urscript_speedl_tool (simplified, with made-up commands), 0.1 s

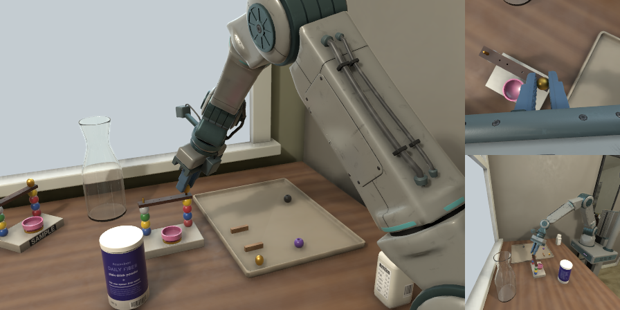R -114 413 892, -41 86 31, 60 0 80, 16. Base. Camera 541, -1 36 93, 100 2 0

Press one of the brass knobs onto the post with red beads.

speedl(in_tool([-0.006, 0.003, 0.008, 0.00, 0.00, 0.00]), a=5)
rq_move(235)
set_base([0.000, 0.000, 0.00])
